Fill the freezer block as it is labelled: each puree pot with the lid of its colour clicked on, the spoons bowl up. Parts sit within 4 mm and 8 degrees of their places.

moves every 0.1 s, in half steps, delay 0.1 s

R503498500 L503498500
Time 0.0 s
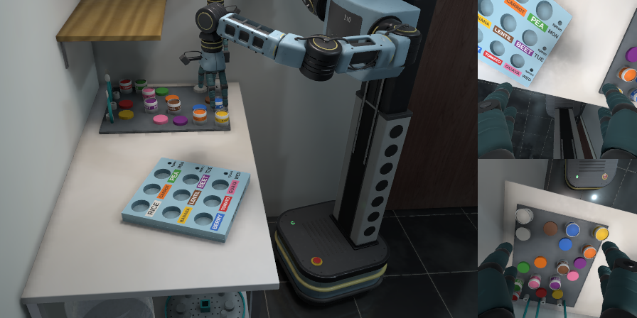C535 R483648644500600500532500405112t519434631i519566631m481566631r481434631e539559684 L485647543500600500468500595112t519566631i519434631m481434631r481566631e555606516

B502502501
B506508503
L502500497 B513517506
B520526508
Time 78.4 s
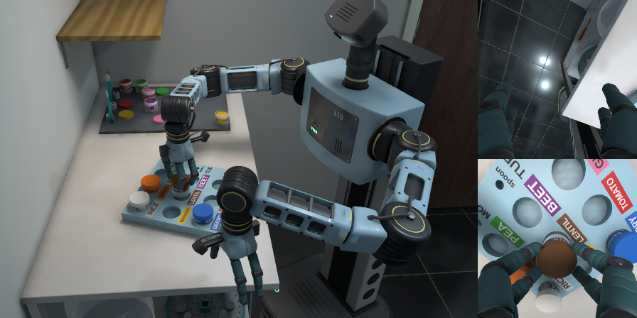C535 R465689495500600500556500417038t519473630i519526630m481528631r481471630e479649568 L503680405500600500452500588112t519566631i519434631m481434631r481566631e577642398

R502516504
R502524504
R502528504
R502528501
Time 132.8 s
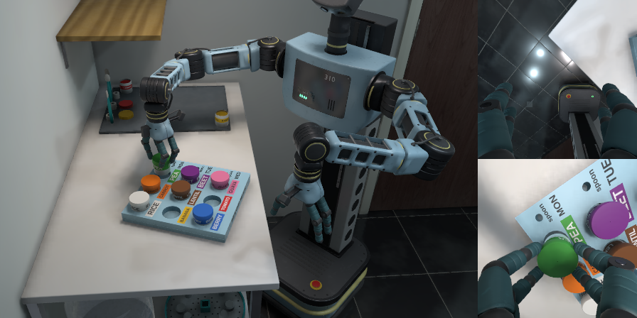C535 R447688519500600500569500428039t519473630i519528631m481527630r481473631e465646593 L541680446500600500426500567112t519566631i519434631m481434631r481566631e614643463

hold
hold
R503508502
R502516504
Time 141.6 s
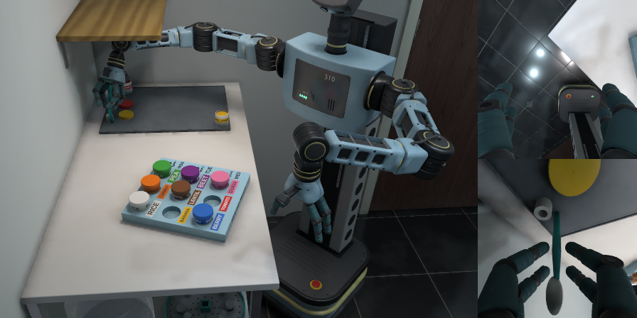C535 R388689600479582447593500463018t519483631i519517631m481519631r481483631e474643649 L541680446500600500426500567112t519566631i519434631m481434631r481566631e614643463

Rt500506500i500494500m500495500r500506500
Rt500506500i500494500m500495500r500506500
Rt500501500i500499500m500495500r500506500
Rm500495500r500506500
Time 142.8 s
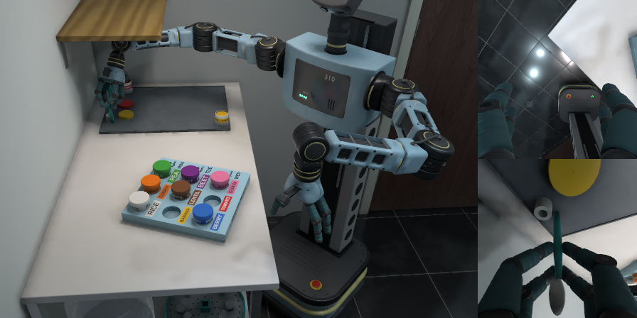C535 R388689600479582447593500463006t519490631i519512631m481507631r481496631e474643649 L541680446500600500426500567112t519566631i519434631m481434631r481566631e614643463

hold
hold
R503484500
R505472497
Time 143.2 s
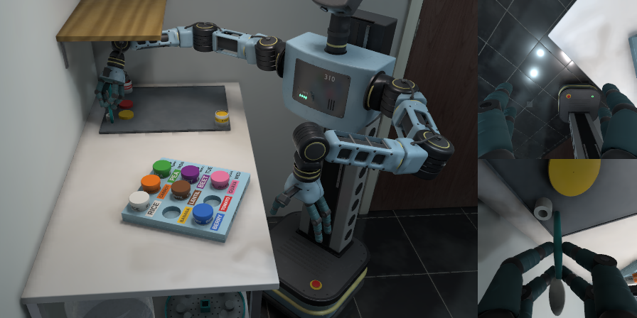C535 R388689600479582447593500463006t519490631i519512631m481507631r481496631e474643649 L541680446500600500426500567112t519566631i519434631m481434631r481566631e614643463

R513460490
R524458479
R543466455
R562478434
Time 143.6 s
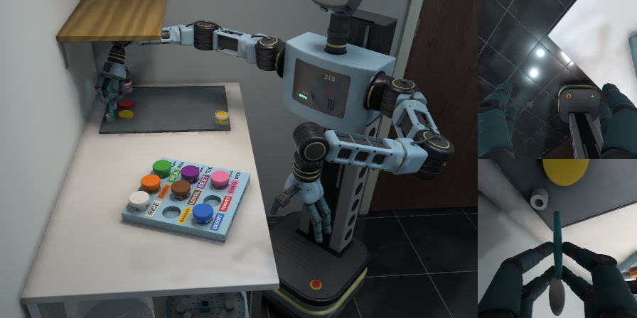C535 R390683597479582447593500463006t519490631i519512631m481507631r481496631e475642650 L541680446500600500426500567112t519566631i519434631m481434631r481566631e614643463

R575490417
R584498409
R590502405
R591502403
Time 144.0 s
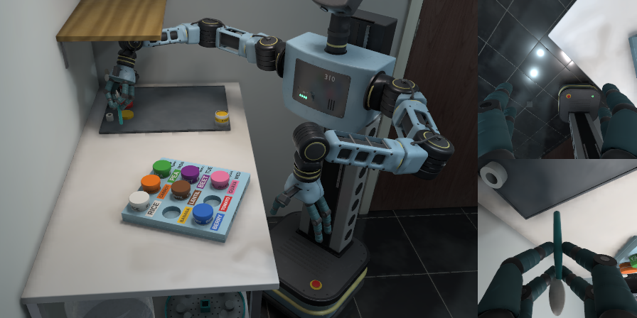C535 R402681583478582447593501463006t519490631i519512631m481507631r481496631e478641654 L541680446500600500426500567112t519566631i519434631m481434631r481566631e614643463

R590502405
R588500404
R589498402
R591498403
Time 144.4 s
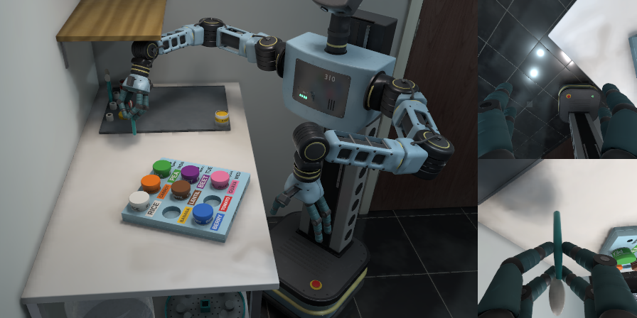C535 R417682567478582447593501463006t519490631i519512631m481507631r481496631e479641655 L541680446500600500426500567112t519566631i519434631m481434631r481566631e614643463

R591496403498498499500
R590492405
R588490404
R587488405
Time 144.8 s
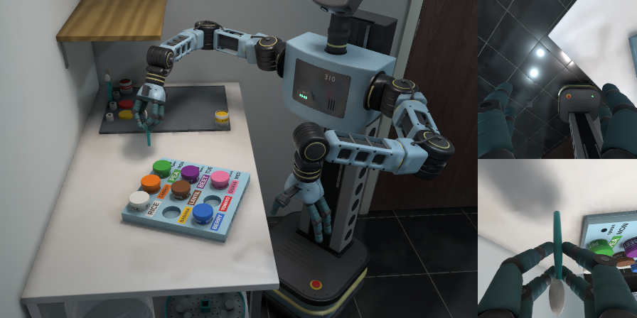C535 R432681550479582447593500463006t519490631i519512631m481507631r481496631e475642651 L541680446500600500426500567112t519566631i519434631m481434631r481566631e614643463

R584486409
R578486416
R561490436e472496448
R543492455
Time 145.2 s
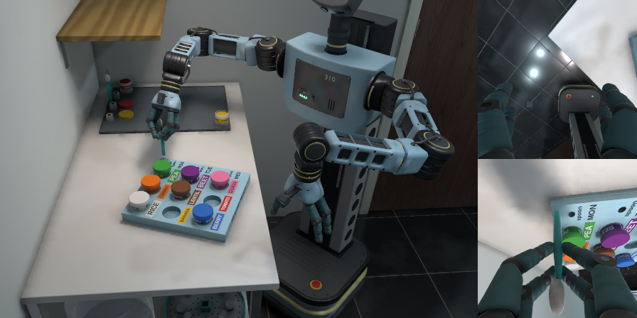C535 R446680535479582447593500464006t519490631i519512631m481507631r481496631e469645641 L541680446500600500426500567112t519566631i519434631m481434631r481566631e614643463

R523494477
R512498491
hold
hold
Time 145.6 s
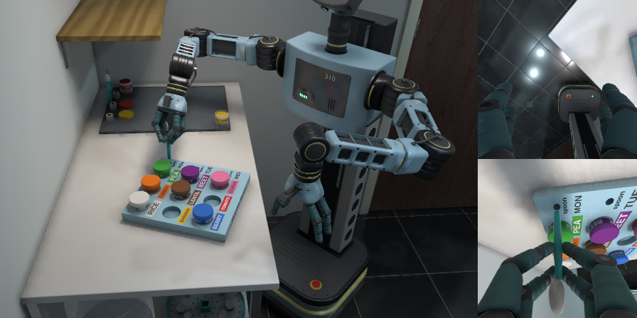C535 R450679531479582447593500464006t519490631i519512631m481507631r481496631e467644636 L541680446500600500426500567112t519566631i519434631m481434631r481566631e614642463

hold
hold
hold
hold
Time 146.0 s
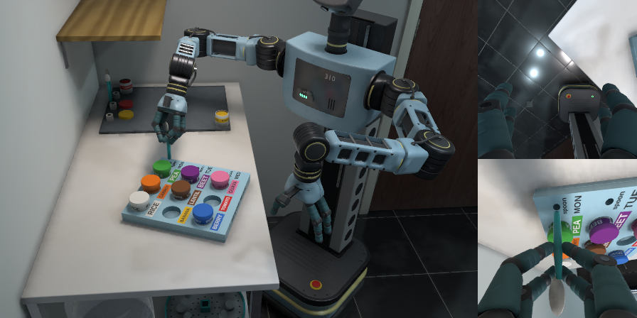C535 R450679531479582447593500464006t519490631i519512631m481507631r481496631e467644636 L541680446500600500426500567112t519566631i519434631m481434631r481566631e614642463

R500498503
hold
hold
hold
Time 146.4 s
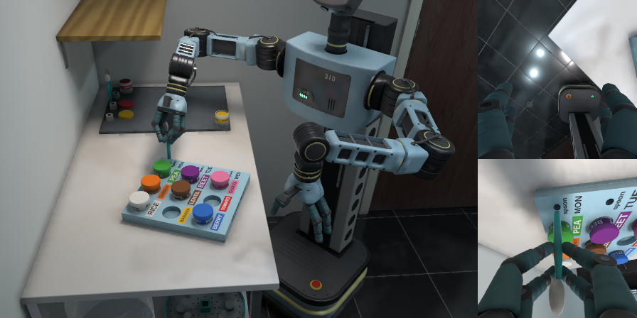C535 R450679531479582447593500464006t519490631i519512631m481507631r481496631e467644636 L541680446500600500426500567112t519566631i519434631m481434631r481566631e614642463

R502506501
R503514500
R503522500
R503526500
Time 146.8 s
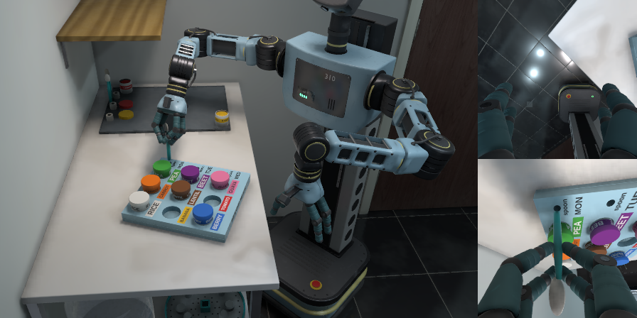C535 R450680531479582447593500464006t519490631i519512631m481507631r481496631e467644636 L541680446500600500426500567112t519566631i519434631m481434631r481566631e614642463

R502528501
R502526501
R502526501
R502522501
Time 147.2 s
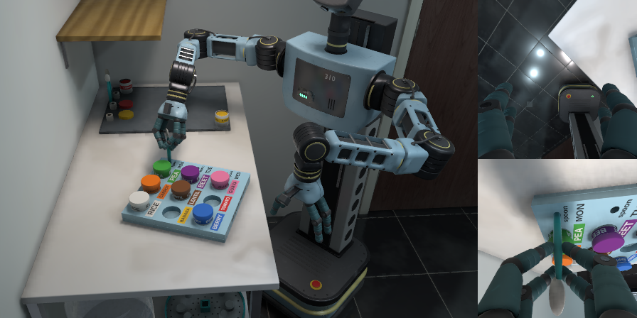C535 R450685531479582447593500464006t519490631i519512631m481507631r481496631e467645636 L541680446500600500426500567112t519566631i519434631m481434631r481566631e614642463

R502514501
hold
hold
Rt500508496i500486494m500489494r500512494
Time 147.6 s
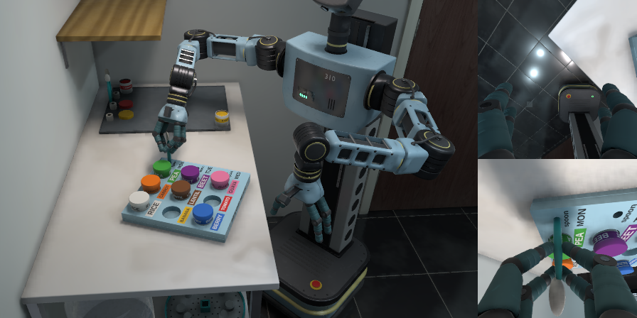C535 R450688531479582446593500464006t519490631i519512631m481507631r481496631e467646637 L541680446500600500426500567112t519566631i519434631m481434631r481566631e614642463

Rt500503499i500495498m500496498r500504498
Rt500499500i500501500m500501500r500499500
Rt500497500i500503500m500503500r500497500
Rt500495500i500505500m500505500r500495500
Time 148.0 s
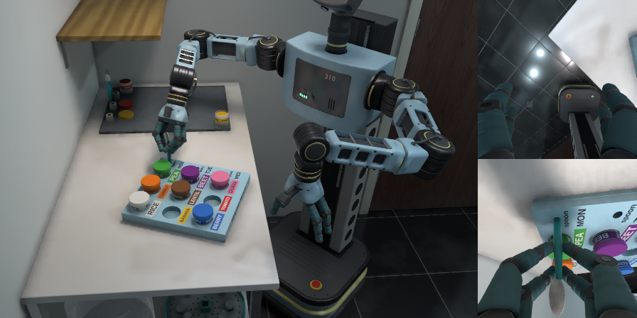C535 R450688531479582447593500464009t519488631i519513632m481508631r481494631e467646637 L541680446500600500426500567112t519566631i519434631m481434631r481566631e614642463

Rt500484500i500516499m500516500r500481500
Rt500488500i500512499
Ri500507500
Ri500501500
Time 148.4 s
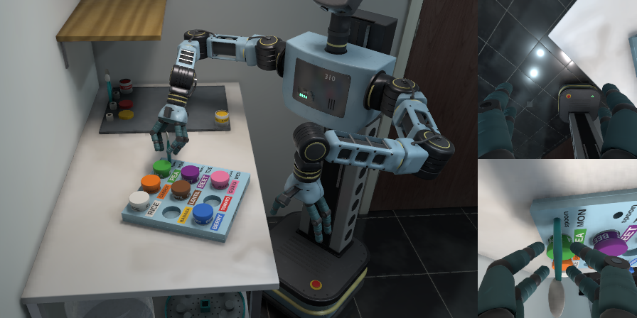C535 R450688531479582447593500464034t519475631i519525631m481522631r481479631e467646637 L541680446500600500426500567112t519566631i519434631m481434631r481566631e614642463

hold
Rm500501500
hold
hold
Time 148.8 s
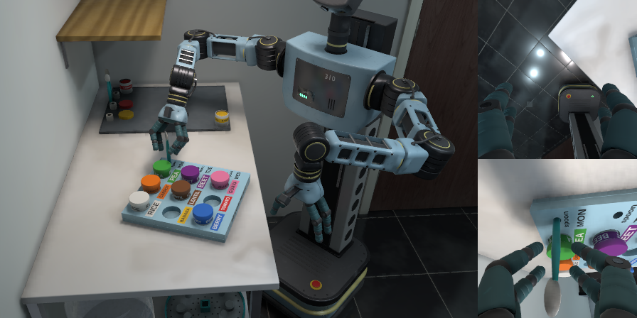C535 R450688531479582447593500464035t519474631i519526631m481525631r481475631e467646637 L541680446500600500426500567112t519566631i519434631m481434631r481566631e614642463

hold
hold
hold
R503498502
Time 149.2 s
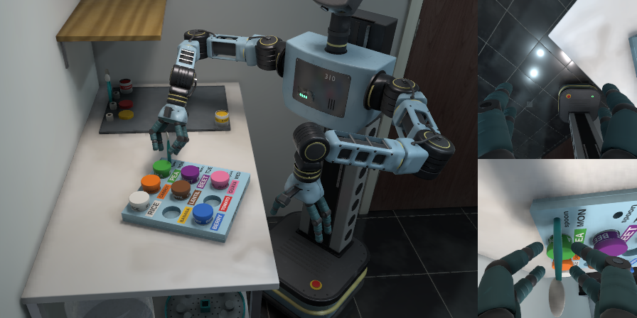C535 R450688531479582447593500464035t519474631i519526631m481525631r481475631e467646637 L541680446500600500426500567112t519566631i519434631m481434631r481566631e614642463

R507494513
R512490530
R519484553
R525482568500502500500
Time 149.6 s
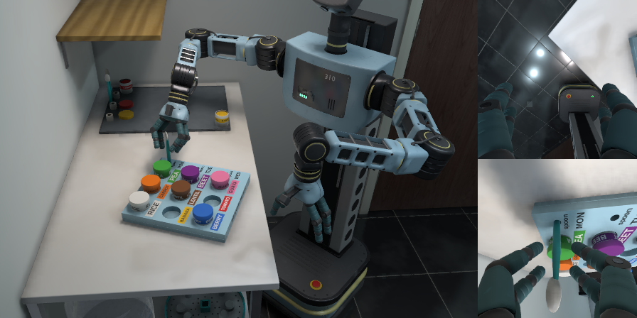C535 R451687533479582446593500464035t519474631i519526631m481525631r481475631e468645638 L541680446500600500426500567112t519566631i519434631m481434631r481566631e614642463

R519484570500504500500
R506488563500508500500
R483494563500516500500
R464500568500526500500
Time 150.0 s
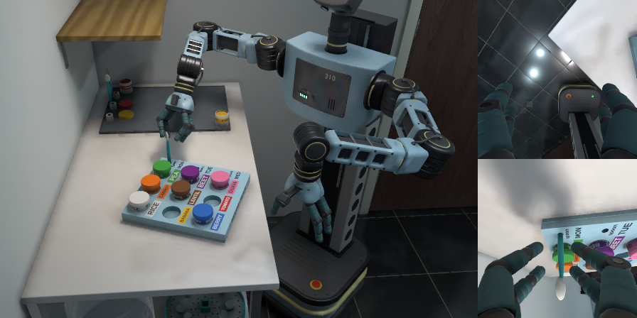C535 R453684545477582447592500461035t519474631i519526631m481525631r481475631e474642649 L542680446500600500426500567112t519566631i519434631m481434631r481566631e614642463

R449504582500536500500e540490549
R439506594500542500500e545494550
R433506602500546500500
R431506604500548500500
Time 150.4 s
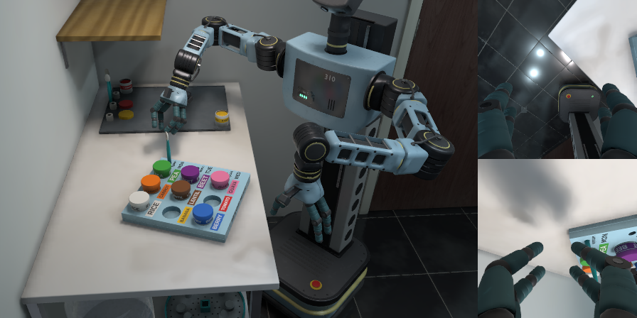C535 R444685559467582452582500443035t519474631i519526631m481525631r481475631e481640658 L541680446500600500426500567112t519566631i519434631m481434631r481566631e614643463

R430508603500548500500
R430508603502548501500
R430506603503546500500
R430506603503548500500
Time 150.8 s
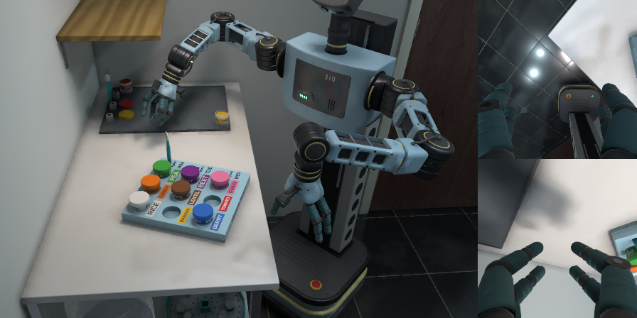C535 R431687577455582463563499422035t519474631i519526631m481525631r481475631e489639665 L541680446500600500426500567112t519566631i519434631m481434631r481566631e614643463

R430506603500548500500e519498512
R430506603500548500500e516502512
R430506603500548500500
R430506603502546501500
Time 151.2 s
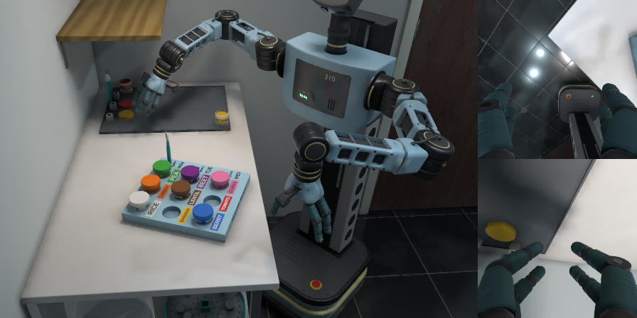C535 R418688595447582477539499408035t519474631i519526631m481525631r481475631e493638668 L541680446500600500426500567112t519566631i519434631m481434631r481566631e614643463

R430506603502546501500
R430506603502548501500
R431506601502548501500
R430506600502548501500
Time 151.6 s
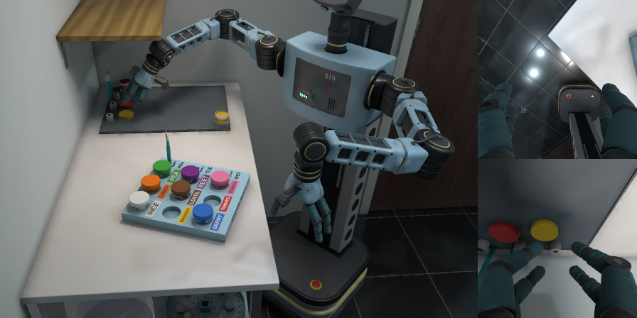C535 R406690613443582493512499401035t519474631i519526631m481525631r481475631e494637668 L541680446500600500426500567112t519566631i519434631m481434631r481566631e614642463

R436506592502544501500
R444504581502538501500
R459502559502528501500e478514486
R474500540500520503500e487510490
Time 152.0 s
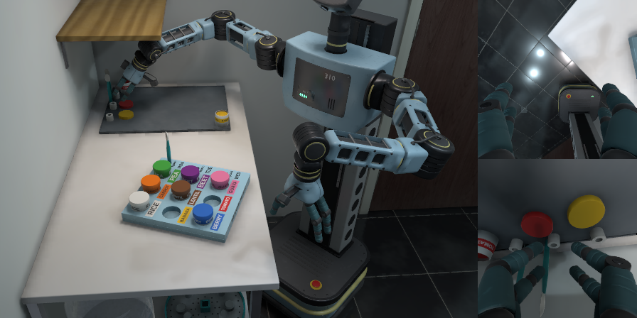C535 R394691629444582507487500401035t519474631i519526631m481525631r481475631e491638666 L541680446500600500426500567112t519566631i519434631m481434631r481566631e614642463

R487498520
hold
R500496500500502500500
hold
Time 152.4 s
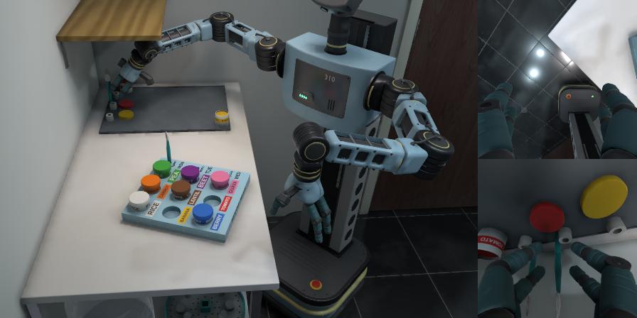C535 R392691633443582511480500402035t519474631i519526631m481525631r481475631e489639665 L541680446500600500426500567112t519566631i519434631m481434631r481566631e614643463

hold
hold
hold
hold
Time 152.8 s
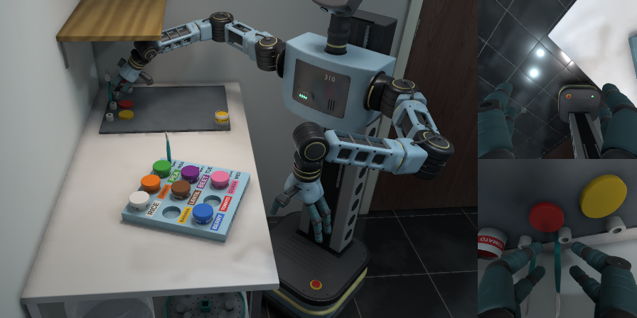C535 R392691632444582511480500402035t519474631i519526631m481525631r481475631e489639665 L541680446500600500426500567112t519566631i519434631m481434631r481566631e614643463

hold
hold
R492504501
R479510504500498500500
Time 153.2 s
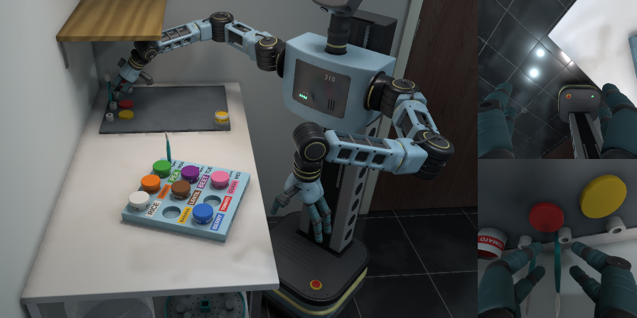C535 R391691632444582511480500402035t519474631i519526631m481525631r481475631e489639665 L541680446500600500426500567112t519566631i519434631m481434631r481566631e614643463

R472516506
R471516508
R481512505
hold
